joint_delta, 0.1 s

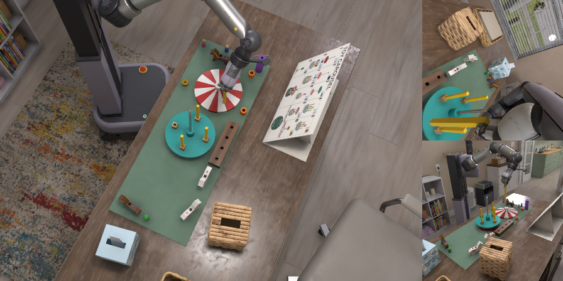R joints 122 -6 -59 74 10 -76 71, 430 -441 328, -22 13 -97, -49 -87 0, 2, tips 13 27 104, 14 46 106, 5 37 56, -8 35 50. Torso joints 817. Base. Camera 271 -1137 1671, 6 35 -93, 100 -8 4

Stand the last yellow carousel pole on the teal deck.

R586454473710474617432499t501505498i501495498m500500500r500501500
